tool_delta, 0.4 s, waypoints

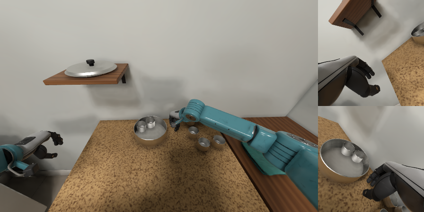R 85 455 438, -1 100 2, -34 -2 94, 21, tips 15 29 125, 21 65 126, 4 64 125. L -406 392 261, -5 95 30, 17 30 -94, 31, tips 15 -24 124, 21 -70 126, 4 -70 125. Base. Head -3 35. Camera 1324, 0 58 82, 100 0 0

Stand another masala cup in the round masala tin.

R399380498500500516499t500499500i500499500m500500500 L500500500500500500499i500501500m500501500 E500500
